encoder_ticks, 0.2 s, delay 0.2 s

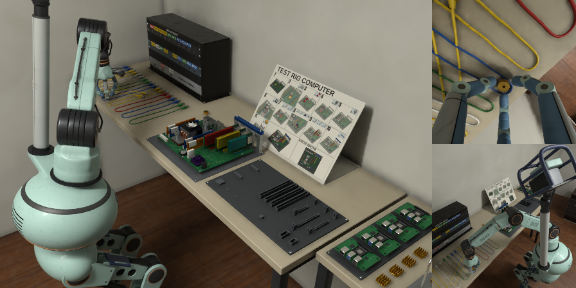R joints -61 45 69 -11 61 -121, 282 546 16, 0 0 -100, -99 -13 0, 33, tips 0 -24 146, 21 12 146, -21 12 147. Torso joints 156. Base. Camera -409 -1246 891, 50 69 -52, 81 -59 0
1351,2561,2831,1918,2745,672,33,0,-24,146,21,12,146,-21,12,147,156,0,0,2048

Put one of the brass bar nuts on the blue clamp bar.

1352,2564,2833,1917,2740,672,33,0,-24,146,22,12,146,-22,12,146,156,0,0,2048
